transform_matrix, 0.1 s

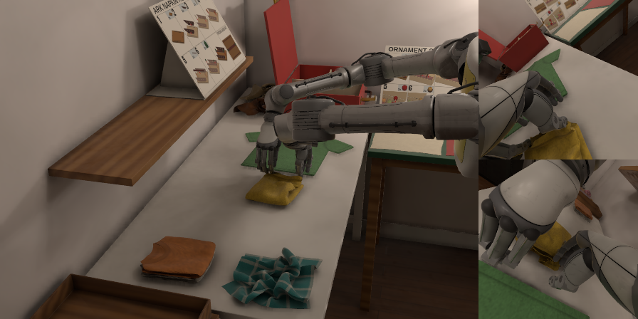R 675 -239 40, -1 0 -100, 11 99 0, 33, tips 14 26 134, 25 75 135, 6 75 135, -11 75 132. L 567 -229 38, 0 0 -100, 11 99 0, 33, tips 15 -26 134, 25 -75 135, 7 -75 135, -11 -75 132. Base. Camera 264 1345 888, 28 -85 -45, -95 -30 -4
right matrix: -0.994 0.108 -0.008 0.675 0.108 0.994 0.000 -0.239 0.008 -0.001 -1.000 0.040; gripper: 0.033; thumb: 0.014 0.026 0.134; index: 0.025 0.075 0.135; middle: 0.006 0.075 0.135; ring: -0.011 0.075 0.132
left matrix: -0.994 0.109 -0.002 0.567 0.109 0.994 0.000 -0.229 0.002 -0.001 -1.000 0.038; gripper: 0.033; thumb: 0.015 -0.026 0.134; index: 0.025 -0.075 0.135; middle: 0.007 -0.075 0.135; ring: -0.011 -0.075 0.132
base: 0.000 0.000 0.000

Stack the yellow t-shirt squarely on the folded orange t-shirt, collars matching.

right matrix: -0.994 0.108 -0.007 0.676 0.108 0.994 0.000 -0.243 0.007 -0.001 -1.000 0.057; thumb: 0.015 0.026 0.134; index: 0.025 0.075 0.136; ring: -0.011 0.076 0.132
left matrix: -0.998 0.069 -0.003 0.564 0.069 0.998 0.000 -0.232 0.003 0.000 -1.000 0.057; thumb: 0.014 -0.026 0.134; index: 0.024 -0.076 0.135
